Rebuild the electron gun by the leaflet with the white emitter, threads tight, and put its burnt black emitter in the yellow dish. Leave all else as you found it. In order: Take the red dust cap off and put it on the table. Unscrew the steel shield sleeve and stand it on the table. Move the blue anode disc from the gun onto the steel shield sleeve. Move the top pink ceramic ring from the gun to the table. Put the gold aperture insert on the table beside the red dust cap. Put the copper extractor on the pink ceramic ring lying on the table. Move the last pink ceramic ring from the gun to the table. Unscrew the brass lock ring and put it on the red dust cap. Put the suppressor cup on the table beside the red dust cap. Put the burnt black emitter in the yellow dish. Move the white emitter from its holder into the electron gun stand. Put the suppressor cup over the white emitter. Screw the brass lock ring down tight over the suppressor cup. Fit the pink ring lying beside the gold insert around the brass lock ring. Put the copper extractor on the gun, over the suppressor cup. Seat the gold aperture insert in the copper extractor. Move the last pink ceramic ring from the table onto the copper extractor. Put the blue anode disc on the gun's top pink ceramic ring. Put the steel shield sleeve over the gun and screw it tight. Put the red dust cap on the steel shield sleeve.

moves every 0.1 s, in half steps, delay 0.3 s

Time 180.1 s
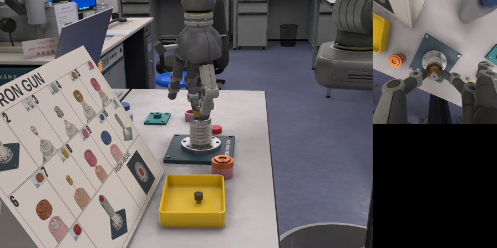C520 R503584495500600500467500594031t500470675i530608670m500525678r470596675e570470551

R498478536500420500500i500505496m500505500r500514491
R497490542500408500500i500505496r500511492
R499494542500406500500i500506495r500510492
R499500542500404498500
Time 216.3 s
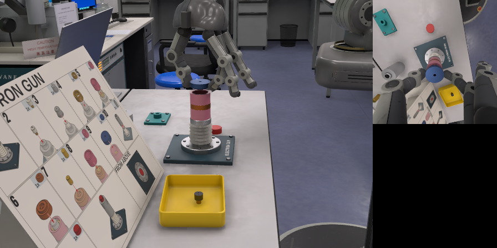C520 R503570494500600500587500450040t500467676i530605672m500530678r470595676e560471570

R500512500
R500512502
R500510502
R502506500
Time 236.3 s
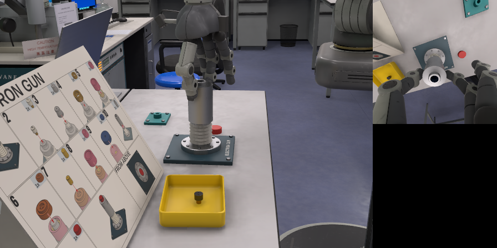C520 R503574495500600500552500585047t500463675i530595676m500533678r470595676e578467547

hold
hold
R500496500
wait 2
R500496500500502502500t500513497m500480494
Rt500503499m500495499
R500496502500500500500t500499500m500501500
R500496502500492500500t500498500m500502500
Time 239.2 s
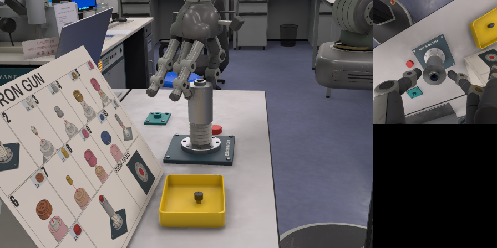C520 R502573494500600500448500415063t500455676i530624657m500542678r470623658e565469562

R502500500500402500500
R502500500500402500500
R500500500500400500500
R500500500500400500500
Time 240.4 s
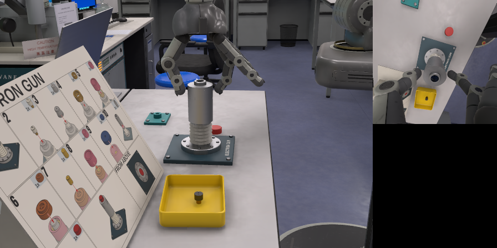C520 R503573495500600500599500517063t500455676i530624657m500542678r470623659e556474573

R500498500500500500500t500505500m500495500
hold
Rt500505500m500495500
R500500500t500505500m500495500
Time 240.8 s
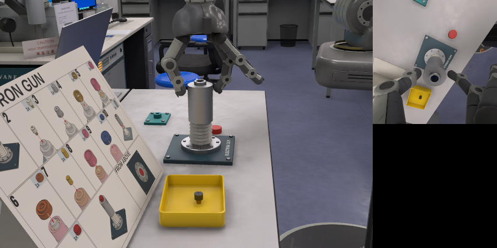C520 R503573495500600500597500524063t500455676i530624657m500542678r470623659e556474573

Rt500505500m500495500
Rt500505500m500499500
Ri500499501m500493498r500502498
Rt500510498i500494505m500481495r500499501
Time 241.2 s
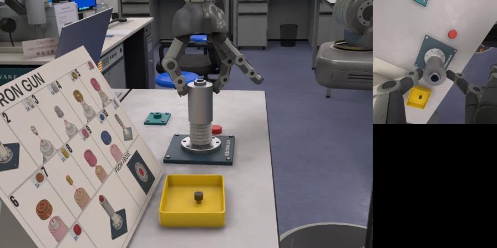C520 R503573495500600500597500524051t500461676i530624657m500536678r470622659e556474573

Rt500517495i500493506m500471490r500495504
Rt500519494i500492506m500470490r500492506
R500500500500528500500t500520494i500492506m500469490r500491507
R500500500500568500500i500492506r500492506
R500500500500592500500t500519495i500492505r500492505
R500500500500600500500i500492505
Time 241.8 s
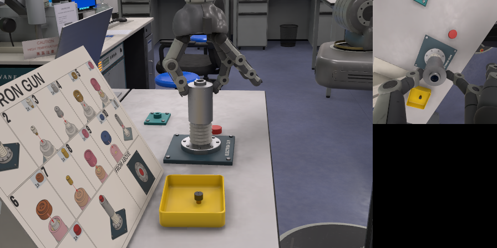C520 R503573495500600500597500524048t500463676i530618663m500534678r470617664e556474573

R500500498500600500500i500492505r500495503
R500500498500600500500i500492505r500493504
R498500500500600500500i500492505r500493504
R498500500500598500500
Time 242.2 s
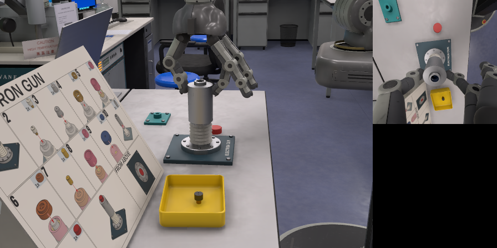C520 R503573495500600500592500462047t500463675i530608669m500534678r470607670e558472570

R498500500500598500500
R498500500500600502500r500498501
R498500500500600502500
R498500500500600500500
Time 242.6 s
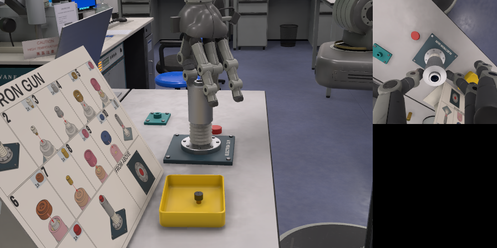C520 R503573494500600500539500408047t500463675i530599675m500534678r470600674e562470566

R498500500500598500500
R498500502500600500500
R498500502500602500500
R498500502500604500500
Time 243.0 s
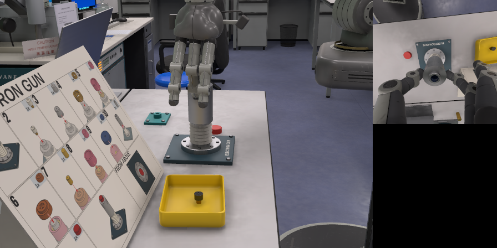C520 R503573494500600500463500407047t500463675i530598675m500534678r470599675e565469562

R498500502500604500500
R498500502500604500500
R498500502500604500500
R500500502500604500500
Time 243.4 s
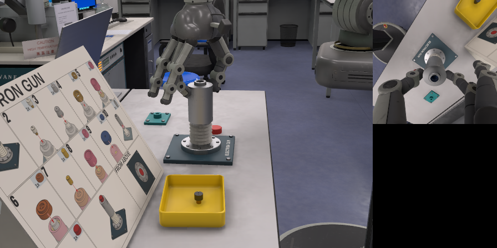C520 R503573494500600500408500460047t500463676i530598675m500534678r470599675e568468559

R500500502500604500500
R500500502502604500500
R502500502502604500500
R502500502500604500500
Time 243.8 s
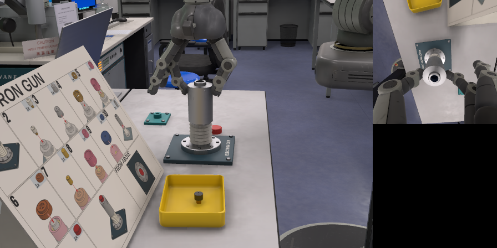C520 R503573495500600500408500539047t500463676i530598675m500533678r470599675e571467555

R502500502500604500500
R502500502500604500500m500470490r500498500
R502500500500602500500
R502500500500602500500
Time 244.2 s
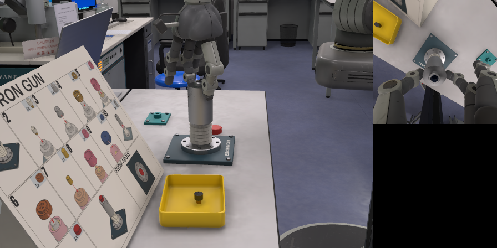C520 R503573495500600500465500594047t500463676i530598675m500533678r470599675e575467551

R500500500502572500500r500498501
R500498500502528500500
hold
hold
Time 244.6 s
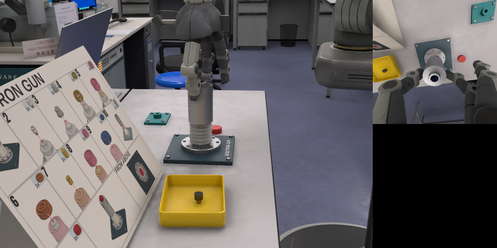C520 R503573495500600499543500590047t500463676i530598675m500533678r470596675e578467547

R500500500500500500500t500513497m500480495
Rt500503499m500495499
Rt500499500m500501500
R500500502500492500500t500497500m500502500
R500500502500454500500t500497500m500503500
R500500502500416500500t500495500i500503498m500505500r500504498
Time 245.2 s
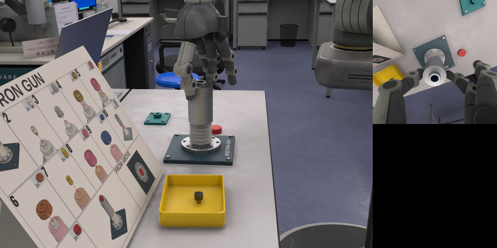C520 R503573495500600500554500584048t500462676i530598675m500534678r470595676e578467546

R500500500500398500500t500494500i500514491m500506500r500516491
R500498500500396500500i500516490m500504500r500520489
R500498500500396500500t500498500i500516489r500520488
R500500500498396500500i500514490r500515489
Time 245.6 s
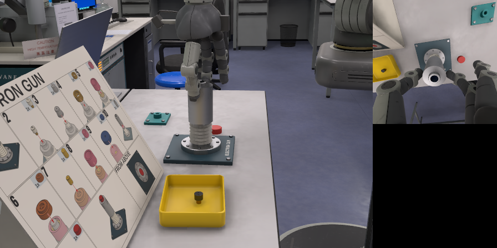C520 R503573495500600500523500597056t500459676i530599675m500538678r470595676e577467548

R500500500498396500500t500501500i500511492r500509492
R498500500500396500500i500507494
R498500500500396500500r500505496
R500500500500396498500i500503497
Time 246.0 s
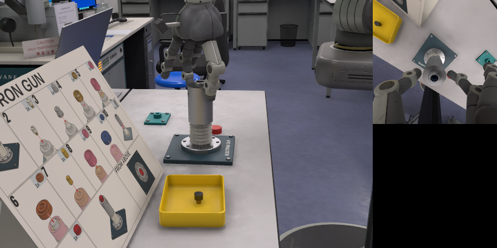C520 R503573495500600500445500584063t500455676i530617663m500542678r470619662e574467552

R502500500500396500500i500503497
R500500500500398500500i500503497r500505496e482504523
R500498500500398500500i500503497
R500500500500396500500i500503497r500502498
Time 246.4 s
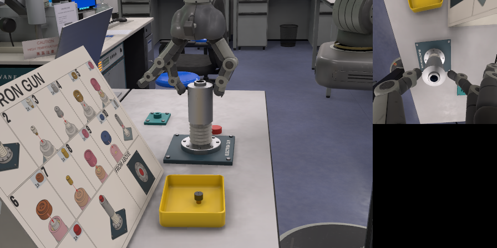C520 R502573495500600500402500518063t500456676i530621661m500542678r470621661e571467556

R502500500500396500500i500503497
R502500500500396500500
R500500500500398500500i500503497
R500500500502400500500i500503497
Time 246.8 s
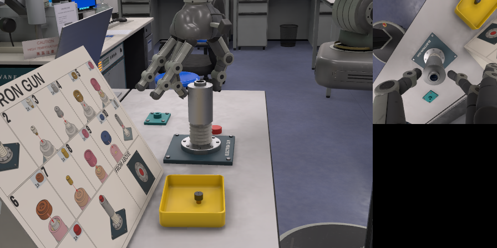C520 R502573494500600500419500441063t500456676i530620661m500542678r470625657e567468561

R500500500502400500500i500503497
R502500500500400500500i500503497
R502500500500402500500i500504496
R502500502500402500500
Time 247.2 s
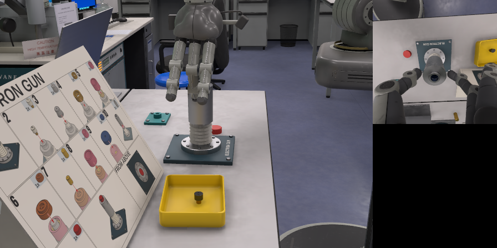C520 R503573494500600500486500401063t500456676i530617663m500542678r470625657e564469564

R500500502500402500500i500506495
R500500502500402500500
R500498500500400500500
R500500500500400500500i500505496
